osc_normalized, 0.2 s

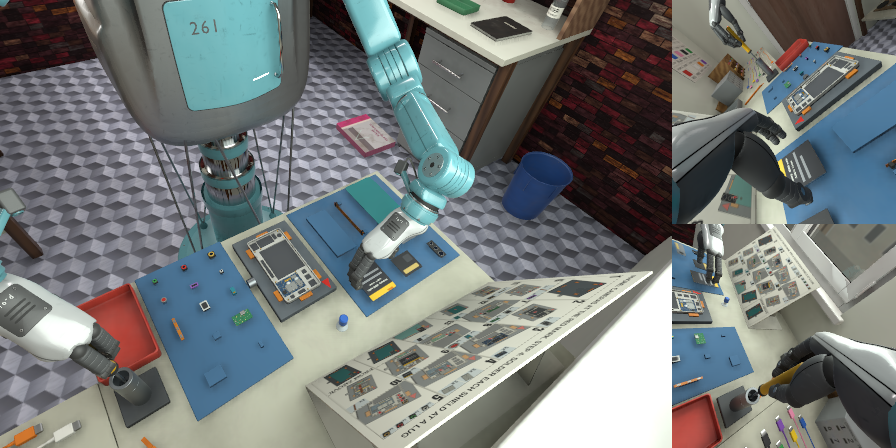R 492 -365 183, 2 1 -100, 87 49 2, 9, tips 16 34 125, 24 58 125, 6 58 125. L 524 65 51, 1 0 -100, -9 100 0, 81, tips 15 1 124, 21 -94 125, 4 -94 125. Base. Camera 761 -257 641, -47 42 -77, 58 81 9

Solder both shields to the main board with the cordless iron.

[0.000, -0.002, -0.086, 0.002, 0.006, 0.005, 1.00, 0.000, 0.000, 0.000, 0.000, 0.000, 0.000, 0.000, 0.000, 0.000, 0.000, 0.000, 0.000, 0.000, 0.000, 0.000, -0.68, 0.000, 0.000, 0.000, 0.000, 0.000, 0.000, 0.000, 0.000, 0.000, 0.000, 0.000, 0.000]
